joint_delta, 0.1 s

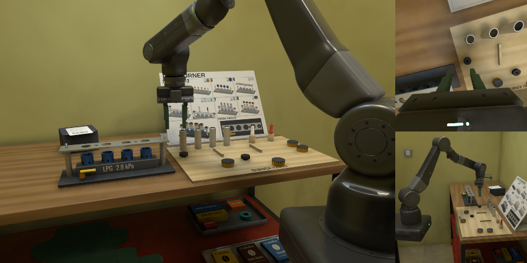R joints -44 45 69 0 65 38, 524 352 118, 0 0 -100, 9 -100 0, 43. Torso joints 435. Base. Camera -409 337 325, 97 -6 -24, -6 -100 -1

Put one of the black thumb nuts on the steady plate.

R510502518500480440500 B500500500
